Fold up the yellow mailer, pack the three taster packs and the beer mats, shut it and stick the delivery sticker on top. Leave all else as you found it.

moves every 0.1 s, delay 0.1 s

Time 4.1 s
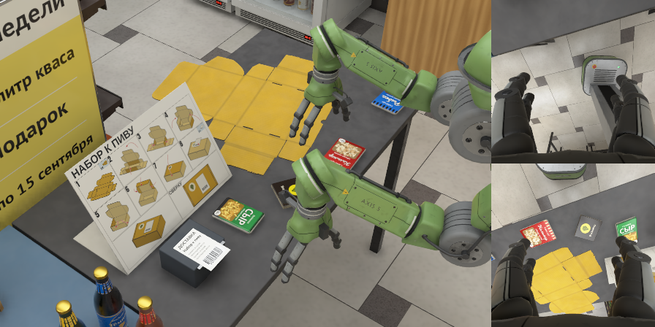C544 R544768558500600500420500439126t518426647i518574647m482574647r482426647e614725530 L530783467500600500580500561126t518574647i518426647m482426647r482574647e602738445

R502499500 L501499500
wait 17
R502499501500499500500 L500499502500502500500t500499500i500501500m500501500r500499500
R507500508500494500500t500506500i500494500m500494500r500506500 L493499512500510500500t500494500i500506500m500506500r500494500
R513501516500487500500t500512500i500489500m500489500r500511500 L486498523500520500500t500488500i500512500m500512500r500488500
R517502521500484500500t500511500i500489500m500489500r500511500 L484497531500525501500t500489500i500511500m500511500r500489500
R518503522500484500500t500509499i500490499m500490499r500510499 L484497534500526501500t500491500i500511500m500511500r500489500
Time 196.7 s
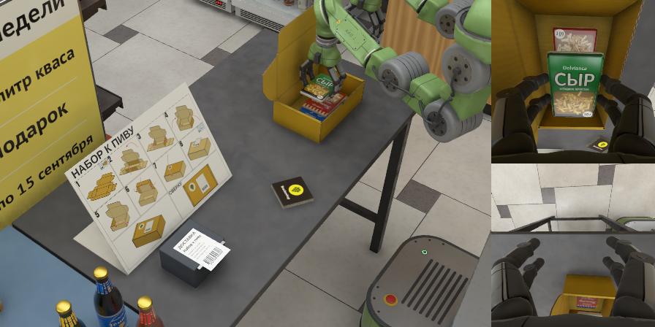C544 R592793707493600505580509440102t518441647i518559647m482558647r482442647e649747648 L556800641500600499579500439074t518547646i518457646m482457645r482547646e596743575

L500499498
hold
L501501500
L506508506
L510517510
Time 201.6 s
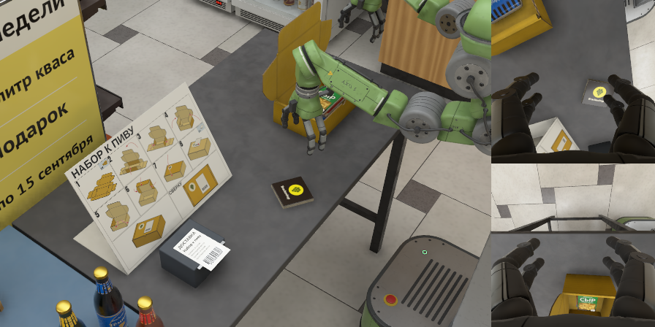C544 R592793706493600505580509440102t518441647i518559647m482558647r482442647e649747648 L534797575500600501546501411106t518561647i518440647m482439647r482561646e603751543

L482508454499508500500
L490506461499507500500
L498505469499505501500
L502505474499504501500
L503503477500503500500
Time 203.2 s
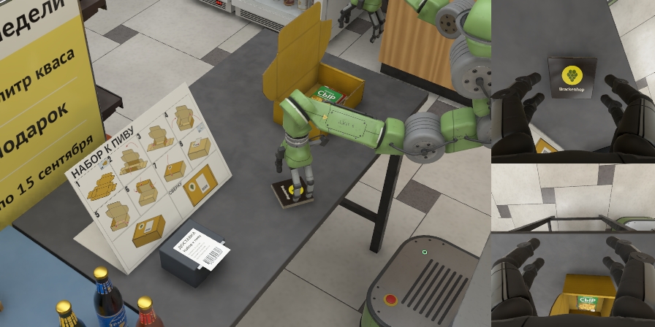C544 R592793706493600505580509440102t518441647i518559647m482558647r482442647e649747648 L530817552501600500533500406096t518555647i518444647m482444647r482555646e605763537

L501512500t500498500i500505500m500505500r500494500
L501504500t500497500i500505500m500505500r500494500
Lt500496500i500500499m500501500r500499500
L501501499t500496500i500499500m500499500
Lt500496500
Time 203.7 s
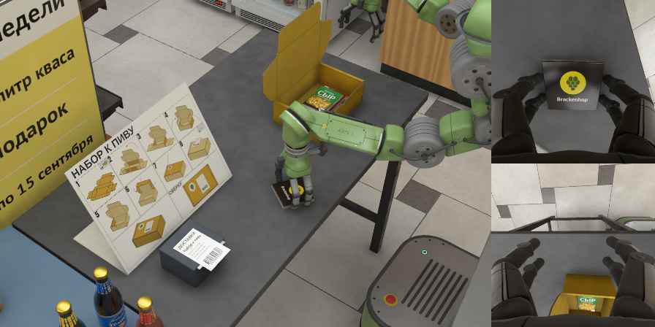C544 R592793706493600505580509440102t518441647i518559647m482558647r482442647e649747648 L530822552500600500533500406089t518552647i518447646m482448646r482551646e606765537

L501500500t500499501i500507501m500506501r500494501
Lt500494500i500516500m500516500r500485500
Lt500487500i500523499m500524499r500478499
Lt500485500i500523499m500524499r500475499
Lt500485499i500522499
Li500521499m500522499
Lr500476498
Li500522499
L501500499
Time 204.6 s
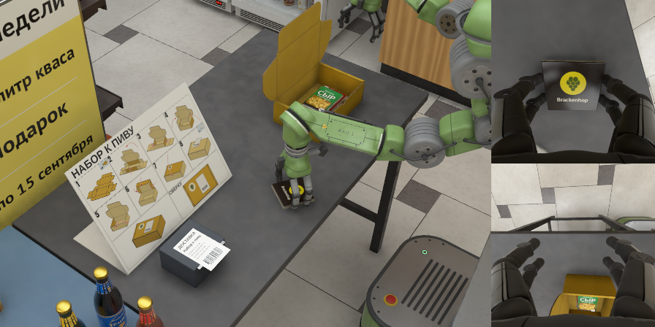C544 R592793706493600505580509440102t518441647i518559647m482558647r482442647e649747648 L530822552500600500533500406084t518550647i518449646m482450647r482550646e606765537

hold
L500500499
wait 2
L501500499
L501498499e500494500
L501495499
L500485500
L501474500
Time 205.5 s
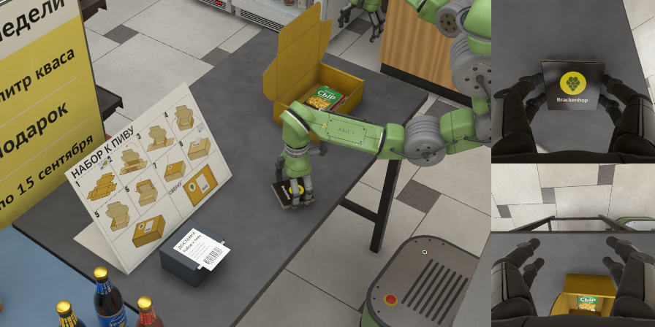C544 R592793706493600505580509440102t518441647i518559647m482558647r482442647e649746648 L530821552500600500533500406084t518550647i518449646m482450647r482550646e606762537

L502469503
L504473509
L505478513
L505479514
L506482516500499500500
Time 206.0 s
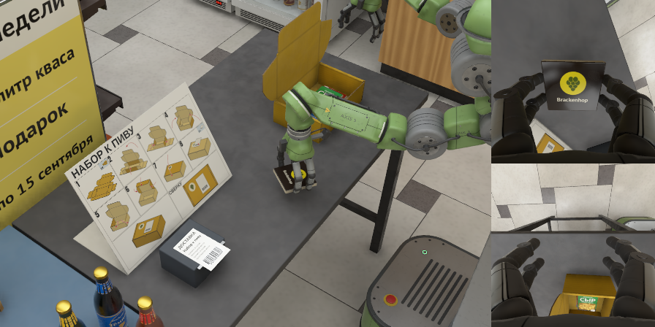C544 R592793706493600505580509440102t518441647i518559647m482558647r482442647e649746648 L531807556500600500533500406084t518550647i518449646m482450647r482550646e606756538

L506485519500497500500
L507488520500496499500
L507489520500495499500
L509489526500493500500
L512488537501491500500
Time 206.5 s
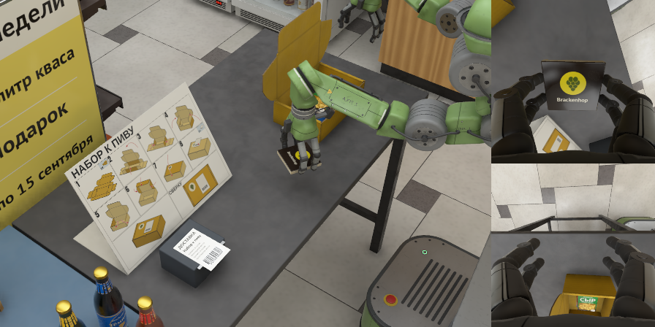C544 R592793706493600505580509440102t518441647i518559647m482558647r482442647e649746648 L534800567500600499540499408084t518550647i518449646m482450647r482550646e606751541

L514490545501490500500
L513493548500489500500
L512496548501488500500
L512499548501488500500
L512500548501489500500
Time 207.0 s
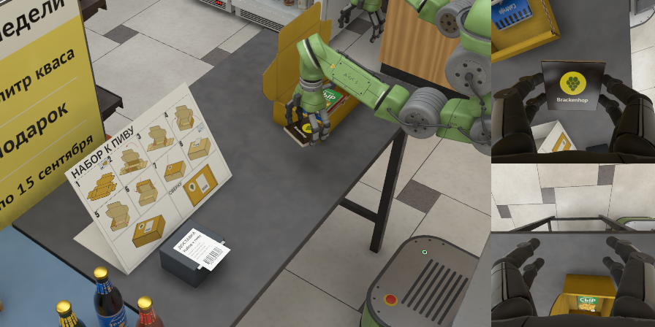C544 R592793706493600505580509440102t518441647i518559647m482558647r482442647e649746648 L541796591500600499558500418084t518550647i518449646m482450647r482550646e603747549

L512500549501489500500
L512500548501489500500
L511500548501488500500
L512501548501489500500
L513502548501490500500
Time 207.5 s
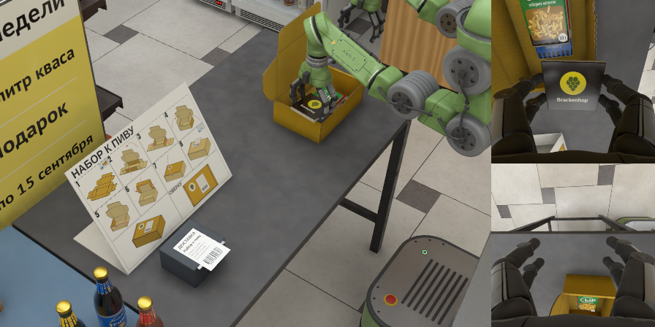C544 R592793706493600505580509440102t518441647i518559647m482558647r482442647e649746648 L547797618500600499574499433084t518550647i518449646m482450647r482550646e598743563

L515504546502493500500
L516506542
L514506531501499501500
L508503517
L503501505
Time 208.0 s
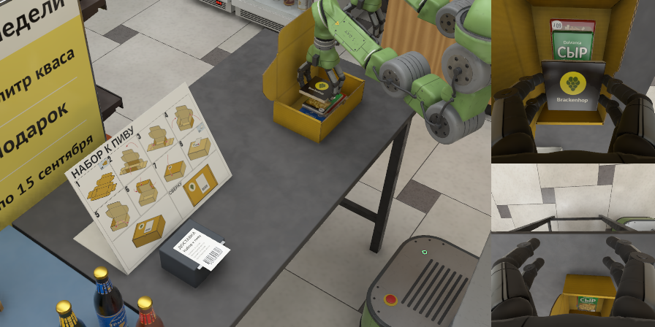C544 R592793707493600505580509440102t518441647i518559647m482558647r482442647e649746648 L555800639500600498579499439084t518550647i518449646m482450647r482550646e596741575

hold
L500500498
L500500499501500500500
hold
hold
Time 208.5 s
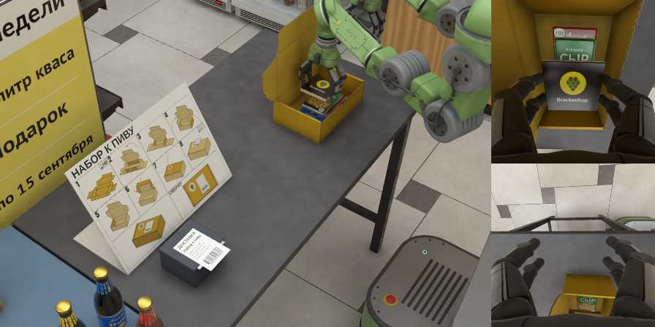C544 R592793706493600505580509440102t518441647i518559647m482558647r482442647e649746648 L555800640500600500579500439084t518550647i518449646m482450647r482550646e597741575

L506504506
L510510513
L508519510
L503525503
L501522499
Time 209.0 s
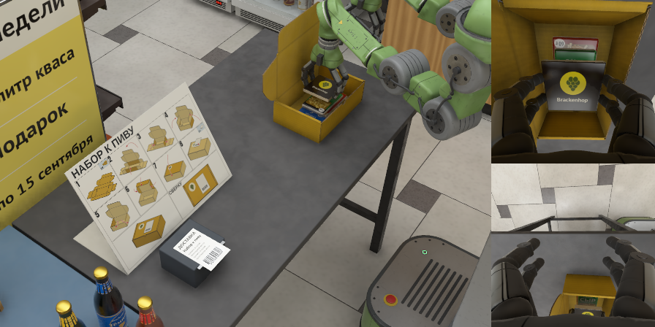C544 R592793707493600505580509440102t518441647i518559647m482558647r482442647e649746648 L558807644500600499579500439084t518550647i518449646m482450647r482550646e597744577

L500513498
L500505498
hold
hold
hold
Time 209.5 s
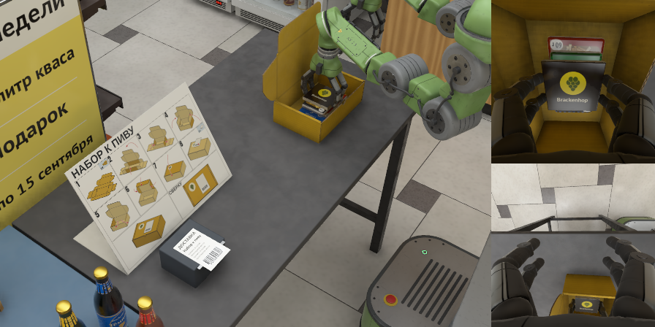C544 R592793706493600505580509440102t518441647i518559647m482558647r482442647e649746648 L558812644500600500579500439084t518550647i518449646m482450647r482550646e597745577

Lt500490500i500517500m500517500r500482500
Lt500496500i500506500m500506500r500494500
Lt500501500i500499500m500499500r500501500
Lt500501500i500499500m500499500r500501500
Lt500502500i500499500m500499500r500501500
Lt500502500i500498500m500498500r500502500
Lt500505500i500495500m500495500r500506500
Lt500505500i500494500m500494500r500506500
Li500497500m500497500r500504500
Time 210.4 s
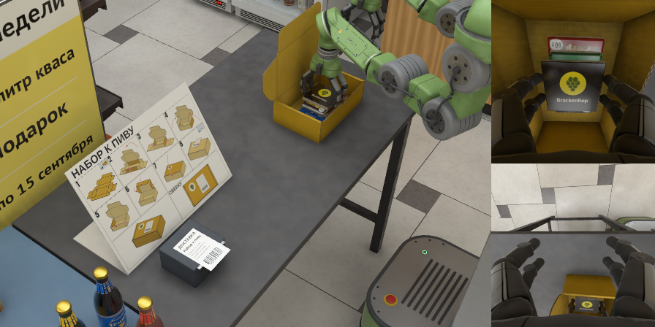C544 R592793707493600505580509440102t518441647i518559647m482558647r482442647e649746648 L558812644500600500579500439095t518556647i518444646m482444647r482556646e597745577

Li500499500m500499500
hold
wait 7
L501499498
hold
hold
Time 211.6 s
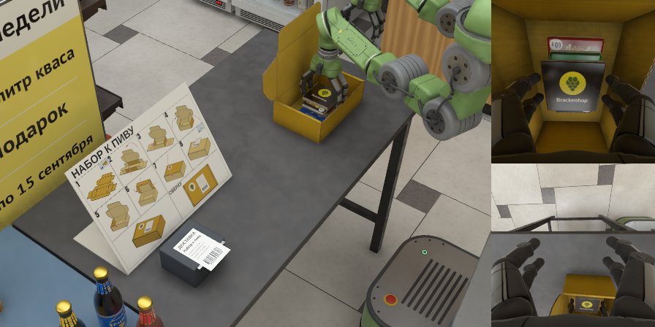C544 R592793706493600505580509440102t518441647i518559647m482558647r482442647e649746648 L558812644500600500579500439100t518558647i518442646m482442647r482558646e597745577

L500499499
hold
L500498499
R500495499e499495501 L500495499e499496501
R500487499e499488501 L500488499e499489501
R501479498e499482501 L501480498e499482501
R501474498e498478501 L501474498e499478501
R501473498e498476501 L501473498e499477501
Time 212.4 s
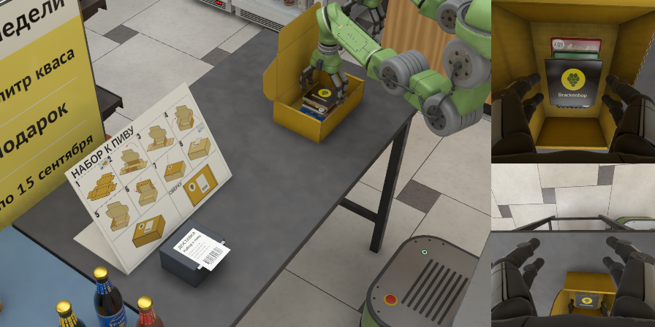C544 R592787706493600505580509440102t518441647i518559647m482558647r482442647e649739648 L558806644500600500579500439100t518558647i518442646m482442647r482558646e597739577

R500475499e498476501 L500476499e498477502
R500478499e498477501 L500478499e498477502
R500478499e499478501 L500478499e499477502
R501478499e499478501 L500478499e499478501
R501479498e499479501 L501479498e499479501
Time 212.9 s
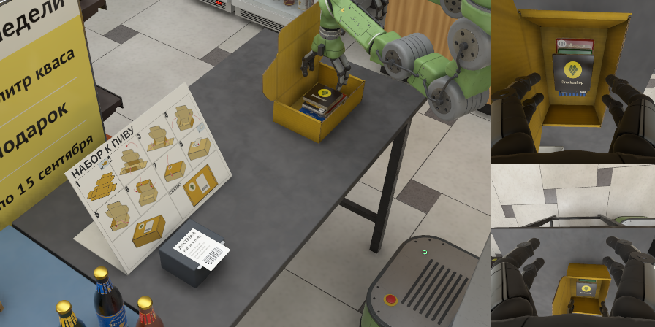C544 R592774707493600505580509440102t518441647i518559647m482558647r482442647e649727648 L558793644500600500579500439100t518558647i518442646m482442647r482558646e597726577

R501484498e499482500 L501484498e499481501
R500491498e499488501 L501492499
R500497499e499496501
hold
hold
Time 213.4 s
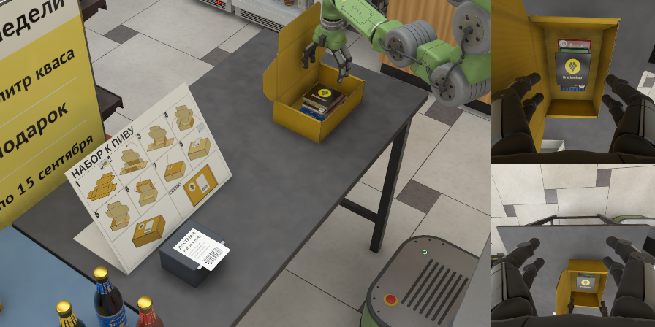C544 R592769706493600505580509440102t518441647i518559647m482558647r482442647e649722648 L558788644500600500579500439100t518558647i518442646m482442647r482558646e597721577

hold
R499497493500501500500t500501500i500499500m500498500r500502500 L495494489501500499500t500498500i500502500m500502500r500498500
R496495488499501500500t500506500i500493500m500493500r500507500 L488490480502499497500t500492500i500508500m500507500r500492500
R495493485498501500500t500511500i500488500m500488500r500512500 L485489476503499496500t500488500i500512500m500512500r500488500
R495494485497501501500t500510500i500488500m500488500r500512500 L485489476502499497500i500512498m500512499r500488498
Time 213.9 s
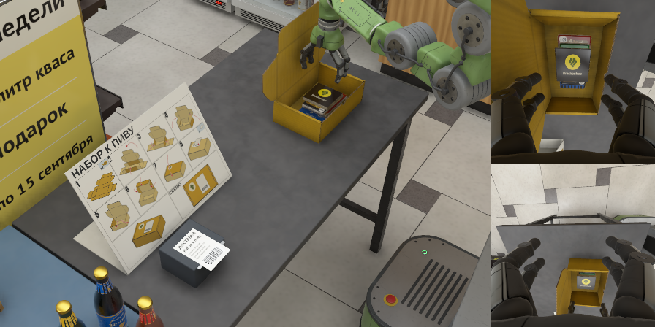C544 R591768704493600504579508439093t518445647i518555647m482554647r482446647e648721647 L555785639503600502580499440089t518552647i518447646m482447647r482553646e596721572

R495495485497501501500t500507500i500488496m500488494r500512494 L486489477502499497500t500494500i500512493m500512494r500488493
R494495486t500504500i500488490m500488489r500512489 L486490478502499496500t500497499i500513487m500512488r500487487
R494495487498501500500t500505498i500487485m500488486r500512486 L486490478502499496500t500496496i500512487m500512486r500488487
R494495487497501500500t500507494i500489489m500489490r500511490 L486489478502499497500t500494492i500511491m500511490r500489491
R493495488497501501500t500508490i500490494m500490495r500510495 L486489478502499497500t500491488i500510496m500510495r500490496
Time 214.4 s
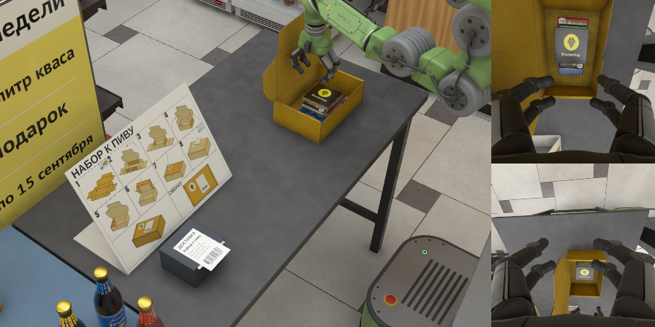C544 R588766697492600500578506437060t518457645i518533634m482533634r482468634e647721645 L547780628509599507581497441057t518542644i518468633m482468633r482532633e593719565

R493495488497501501500t500511486i500490498m500490498r500509498 L486489478502499497500t500488488i500510499m500510499r500490499
R492496489498501501500t500510490i500489499m500489499r500511499 L487490478502499497500t500490493i500512500m500512500r500488500
R490498490498501500500t500508495i500488500m500488500r500512500 L487490478501499497500t500493497i500511500m500511500r500489500
R489499490497501500500t500506499i500495500m500495500r500505500e494497502 L486489478502499496500t500495499i500505500m500505500r500495500e490500493
R488499492497502501500t500507500i500495500m500495500r500505500 L486489478502499496500t500495500i500503500m500504500r500497500
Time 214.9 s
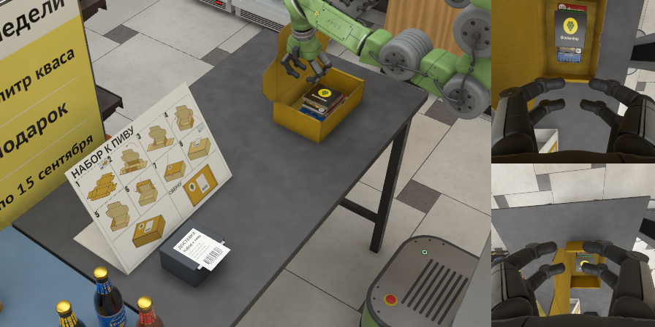C544 R582764691491600495577504436029t518473631i518517631m482517631r482483631e645719644 L539774616514598511582494442026t518527631i518484631m482484631r482516631e589717560

R488500493497501501500t500510500 L485490479502499497500t500493500i500502500r500498500
R487500494498501501500t500501499i500497499m500497499r500503499 L484488481502499497500t500493500
R487502495498501501500t500505497i500490495m500490495r500510495 L482487484502499496500t500493500i500501500r500499500
R487502496498501501500t500504500i500499500m500499500r500501500 L480486489502499496500t500494500
R488502497498501501500t500506501m500502501r500498501 L478487497502499497500t500499499i500502499m500503499r500498499
